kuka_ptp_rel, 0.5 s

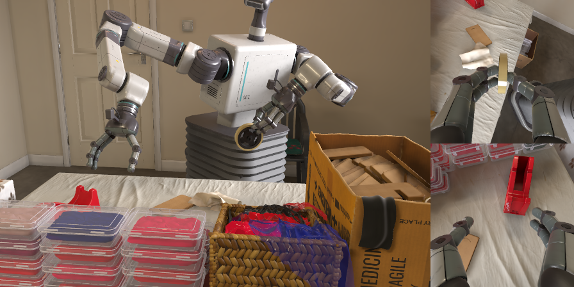R joints 68 134 -77 112 -104 38 -36, 331 -753 141, 36 -51 -78, -83 -56 -1, 100, tips 0 -59 146, 12 58 147, -12 57 147. L joints 87 -14 -67 58 -80 79 -138, 441 -323 206, -42 -57 -70, -88 45 16, 11, tips 0 15 145, 12 -13 146, -12 -13 147. Torso joints 155. Camera 1310 -1188 504, -75 60 -28, 63 78 1

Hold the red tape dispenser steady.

R: PTP_REL {A1 -1.74, A2 -3.83, A3 -0.85, A4 -6.42, A5 -2.52, A6 1.95, A7 6.81}
R: GRIP(100.4)
L: PTP_REL {A1 0.80, A2 -2.39, A3 -0.79, A4 -2.06, A5 0.32, A6 3.40, A7 -13.61}
L: GRIP(0.0)
